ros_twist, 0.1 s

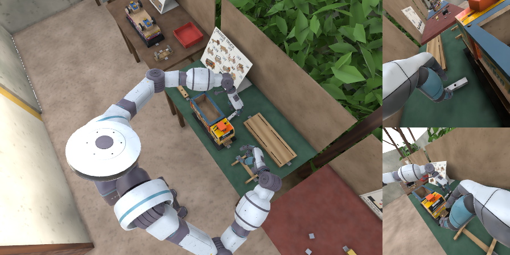R 569 -173 240, -39 66 -64, 86 50 0, 20, tips 21 29 153, 23 86 155, 9 54 93. L 773 135 54, 0 0 -100, -14 99 0, 18, tips 22 -31 153, 23 -85 155, 9 -54 92. Base. Camera 197 -449 1574, 16 39 -91, 84 -54 -9

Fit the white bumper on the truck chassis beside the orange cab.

right_twist: {linear: {x: 0.000, y: 0.000, z: 0.000}, angular: {x: 0.00, y: 0.00, z: 0.00}}
right_gripper: {position: 0.021}
right_thumb: {thumb_x: 0.000, thumb_y: 0.000, thumb_z: 0.000}
right_index: {index_x: 0.000, index_y: 0.000, index_z: 0.000}
right_middle: {middle_x: 0.000, middle_y: 0.000, middle_z: 0.000}
left_twist: {linear: {x: -0.001, y: -0.002, z: -0.035}, angular: {x: 0.00, y: 0.00, z: 0.00}}
left_gripper: {position: 0.018}
left_thumb: {thumb_x: 0.000, thumb_y: 0.000, thumb_z: 0.000}
left_index: {index_x: 0.000, index_y: 0.000, index_z: 0.000}
left_middle: {middle_x: 0.000, middle_y: 0.000, middle_z: 0.000}
cmd_vel: {linear: {x: 0.000, y: 0.000}, angular: {z: 0.00}}
